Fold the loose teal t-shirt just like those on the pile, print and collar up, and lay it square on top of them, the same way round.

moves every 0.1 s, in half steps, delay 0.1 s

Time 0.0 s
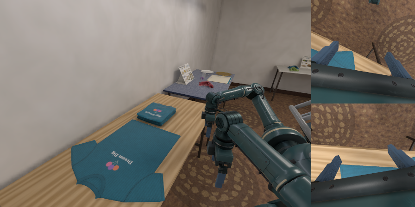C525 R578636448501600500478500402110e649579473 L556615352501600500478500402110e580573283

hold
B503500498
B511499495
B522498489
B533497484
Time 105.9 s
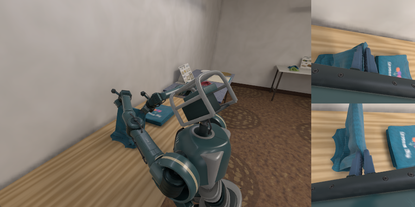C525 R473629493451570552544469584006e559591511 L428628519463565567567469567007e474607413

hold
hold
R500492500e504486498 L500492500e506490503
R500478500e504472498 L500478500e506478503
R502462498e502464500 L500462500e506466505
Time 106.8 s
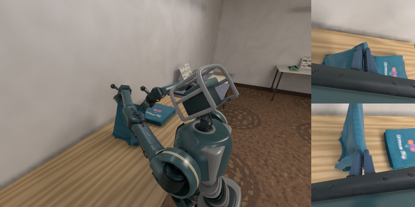C525 R473619493451570552544469584006e560581511 L428618519463565567567469567007e476599414

R500470500e500468502 L500470502e498470500
R500466500e500464502 L500466500e500466502
R502464500e500464502 L500466500e500464500
R502464498e500464502 L500464500e500464500
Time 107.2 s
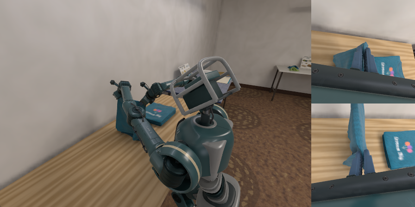C525 R473612493451570552544469584006e559574511 L428612519463565567567469567007e476591414

R500466500e500464502 L500466500e500466500
R500468500e500466500 L500468500e500468500
R500468500e500468502 L500468500e500470500
R500468498e500468502 L500468500e500468500
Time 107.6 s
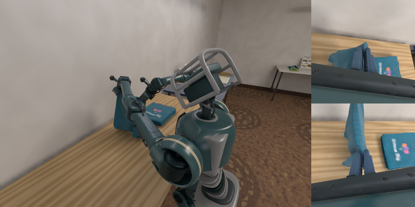C525 R473605493451570552544469584006e560567511 L428604519463565567567469567007e476584414

R500472500e500468502 L500474500e496470500
R500484500e500476504 L498484500e488478495
Re500488504 Le488490497
R500500500 L500500500
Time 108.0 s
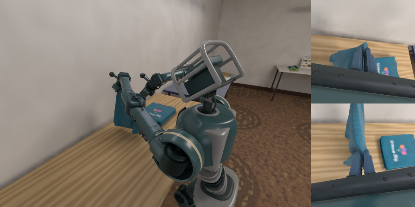C525 R473599493450570552545469584006e559561511 L428599519463565567567469567007e474578413

R502496500 L500496500
R502492498e502494500 L500492500e506494505
R500490498e500492500 L502490500e504492502
R500492500e500490502 L500490500e500492502
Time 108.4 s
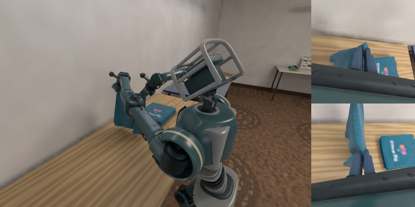C525 R473599493451570552545469584006e559560511 L428598519463565567567469567007e474577413

R500492500e500490502 L498492500e498492504
R502490500e500490502 L500492500e498490502
R502490498e500490500 L500490500e498490502
R500490498e500490500 L500490500e500490502
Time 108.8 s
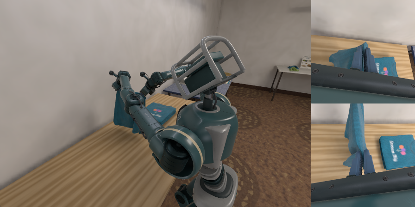C525 R473597493451570552545469584006e559558511 L428596519463565567567469567007e474575413

R500490500e500490500 L500492500e500492504
R500492500e498492502 L500492500e500492504
R500492500e500492500 L500492500e500492502
R500494500e502492502 L500494500e500494502
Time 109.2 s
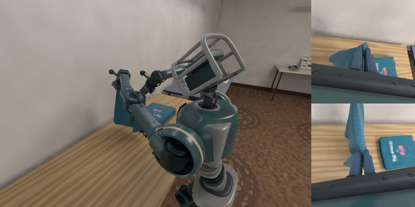C525 R473595493451570552545469584006e559556511 L428594519463565567567469567007e474573413

R500494500 L500494500e500494502
R502496498 L500496500e500496502
Le498498502
R500498500
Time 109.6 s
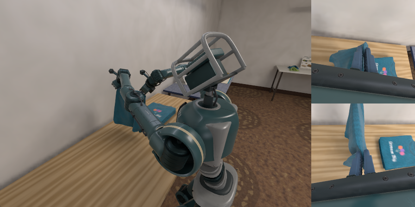C525 R473594493451570552544469584006e559555511 L428593519463565567567469567007e474572413

hold
hold
hold
hold
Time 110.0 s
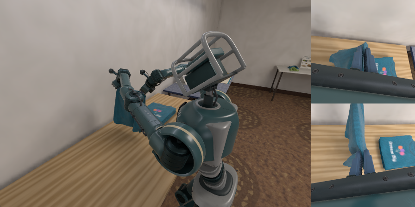C525 R473594493451570552544469584006e559555511 L428593519463565567567469567007e474572413

hold
hold
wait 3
R498494498502500502500 L498494500502498502500
R496488496504500502500 L496490498504498502500
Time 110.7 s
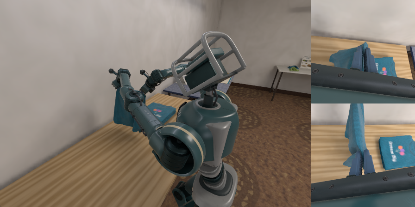C525 R473594493451570552545469584006e559555511 L428593519463565567567469567007e474572413

R495482493506498503500 L494484497508498503500
R493480493506498503500 L492480497510498503500
R493480493506498503500 L492480497510496503500
R493478493506498505500 L492480497508496503500
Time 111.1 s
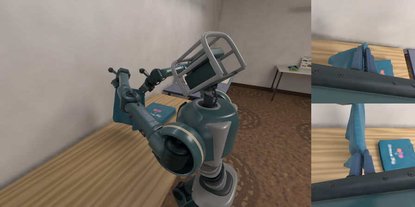C525 R472590492449567554544467583006e558553510 L427590519460560569567467567007e470571410

R492478495506498505500 L492480499508498505500
R492480495506498503500 L492482499510498505500
R494484495506500503500 L494486497508498503500
R496490496504500502500 L496490498
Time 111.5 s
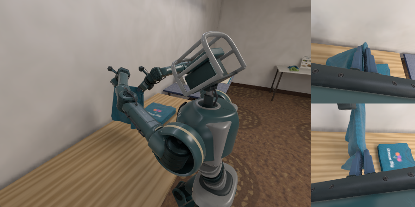C525 R470586491446563556544464583006e557552509 L425586518457555572566465566007e467569407

R498494498 L498494500502498500500
hold
hold
hold
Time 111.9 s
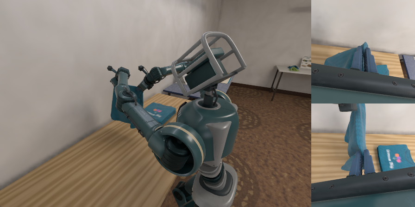C525 R469585490446562556544464582006e557551508 L425585518456554572566464566007e467569406

hold
hold
B500498500
B500495500
R502500500 B500493500
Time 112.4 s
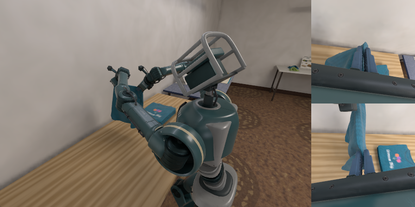C525 R469585490446562556544464582006e557551508 L425585518457554572566464566007e467569407

L500500502 B501491500
B501489500
B501487500
B501486500
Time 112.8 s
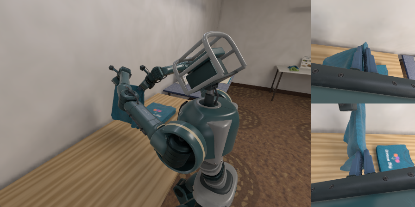C525 R471585494446562556544464582006e559551511 L427585521456554572566464566007e469569410

B501484500
B501482500
B501481500
B501479500
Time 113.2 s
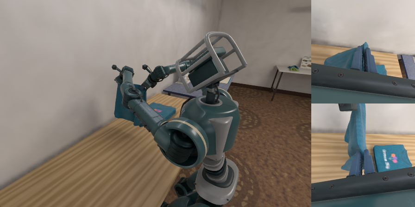C525 R475585500446562556544464582006e562551517 L431585527457554572566464566007e472569416

B501477500
B501475500
B501474500
B502473501
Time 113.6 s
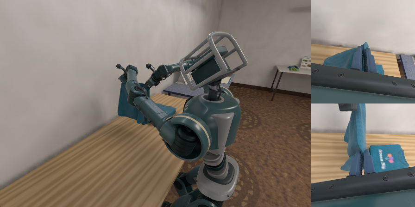C525 R480585508446562556544464582006e567551526 L436585536457554572566464566007e478569424

B502471501
B502469500
B502468500
B502468500
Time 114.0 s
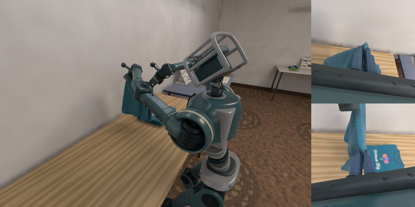C525 R487585519446562556544464582006e574551537 L442585546456554572565464566007e484569435

B502467500
B502465500
B502464500
B502463500
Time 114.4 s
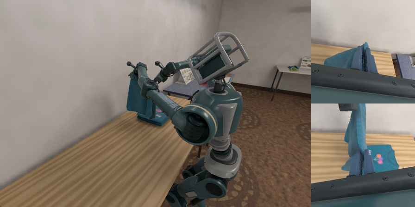C525 R494585531446562556544464582006e581551549 L450585559456554572565464566007e492569448

B502462500
B502462501
B502461501
B502461500
